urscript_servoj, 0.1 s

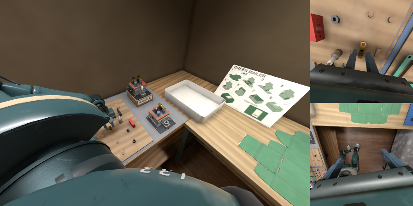R joints -13 131 40 98 -46 102 -147, 367 -310 493, 0 0 -100, 0 -100 0, 110. L joints 73 107 -112 114 -103 52 -95, 219 505 44, 1 0 -100, -96 27 -1, 26. Torso joints 478. Base. Head 38 42. Camera 95 51 582, 58 46 -67, 62 -79 0
servoj([-0.2315, 2.2882, 0.6979, 1.7146, -0.8102, 1.7727, -2.5731]) # right
rq_move(0) # right
servoj([1.2760, 1.8605, -1.9622, 1.9946, -1.7997, 0.9106, -1.6501]) # left
rq_move(194) # left
set_torso([0.478])
set_base([0.000, 0.000, 0.0000])
set_head([0.6639, 0.7341])

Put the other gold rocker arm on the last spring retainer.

servoj([1.2630, 1.8286, -1.9840, 1.9681, -1.8057, 0.8866, -1.6293]) # left
set_head([0.6615, 0.7334])
